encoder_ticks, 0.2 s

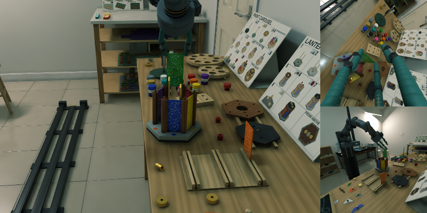R joints 36 -44 64 51 31 71 -27, 715 190 1093, 11 70 -70, 11 70 71, 63. Torso joints 893. Base. Camera 564 -799 1360, 9 90 -43, 99 -10 0
2454,1544,2772,2630,2404,2857,1744,63,893,0,0,2048

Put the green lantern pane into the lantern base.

2453,1546,2779,2627,2406,2854,1741,57,893,0,0,2048
